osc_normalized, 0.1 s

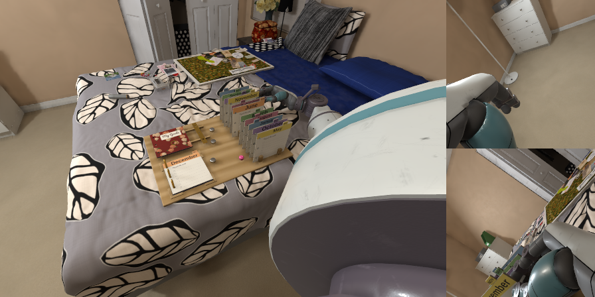R 457 -831 830, 65 76 -1, 76 -65 0, 0, tips 21 49 152, 33 67 154, 9 67 154. L 789 338 1074, 0 0 -100, -100 0 0, 119, tips 22 14 152, 30 -130 154, 6 -130 154. Base. Head -60 45. Camera 202 -71 1297, 35 -61 -71, -87 -50 0

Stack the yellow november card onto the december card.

[-0.004, 0.000, 0.124, 0.000, 0.000, 0.000, 0.99, 0.000, 0.000, 0.000, 0.000, 0.000, 0.000, 0.000, 0.000, 0.000, 0.000, 0.000, 0.000, 0.000, 0.000, 0.000, -1.00, 0.000, 0.000, 0.000, 0.000, 0.000, 0.000, 0.000, 0.000, 0.000, 0.000, 0.000, 0.000, 0.000, 0.000]
